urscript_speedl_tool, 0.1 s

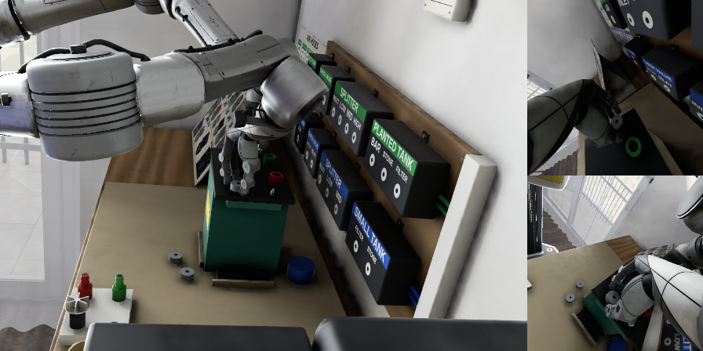R 11 401 857, 0 100 0, -47 0 88, 30, tips 15 28 134, 26 73 135, 7 74 135, -11 44 71. L 51 399 1056, 0 100 0, 14 0 -99, 29, tips 15 -28 134, 25 -73 135, 7 -73 135, -11 -43 71. Base. Camera 623, 6 40 91, 99 -14 0

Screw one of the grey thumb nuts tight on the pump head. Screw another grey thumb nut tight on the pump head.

speedl(in_tool([-0.006, 0.001, 0.001, 0.07, 0.04, 0.09]), a=5) # right
rq_move(191) # right
set_thumb([-0.005, 0.028, 0.000]) # right
set_index([0.000, -0.015, 0.000]) # right
set_middle([0.000, -0.031, -0.001]) # right
set_ring([0.000, 0.000, 0.000]) # right
speedl(in_tool([-0.005, -0.005, -0.001, 0.00, 0.00, 0.00]), a=5) # left
rq_move(194) # left
set_thumb([0.011, -0.042, 0.005]) # left
set_index([0.000, 0.015, 0.010]) # left
set_middle([0.000, 0.030, 0.000]) # left
set_ring([0.000, 0.000, 0.000]) # left
set_base([0.000, 0.000, 0.00])
